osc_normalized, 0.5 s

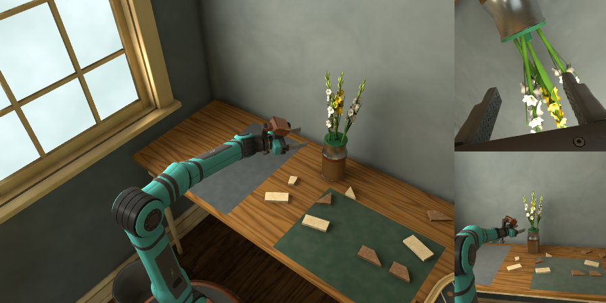R 681 -243 248, 61 -79 -7, 79 59 17, 70. Camera -494 -658 1281, 63 41 -66, 46 -88 -11

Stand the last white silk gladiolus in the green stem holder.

[-0.045, 0.065, 0.027, 0.000, 0.000, 0.000, -0.27]
